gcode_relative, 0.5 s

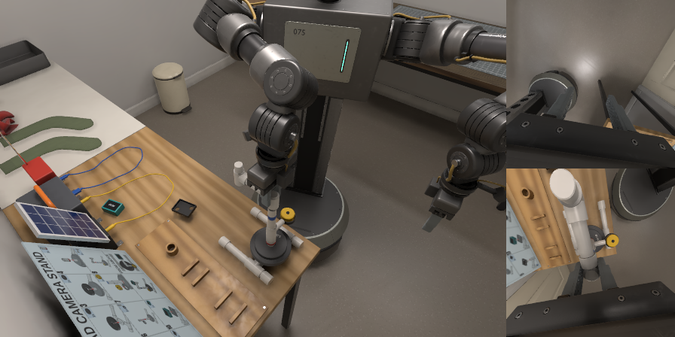R 599 -14 1030, 0 -1 -100, -91 40 0, 27. L 480 374 944, 0 0 -100, 95 -31 0, 60. Base. Camera 1013 90 1587, -64 -23 -73, -31 95 -2

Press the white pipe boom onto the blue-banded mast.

T1 G91 G1 X-0.2 Y-1.2 Z-10.0 A0.0 B0.0 C0.0 S1.3
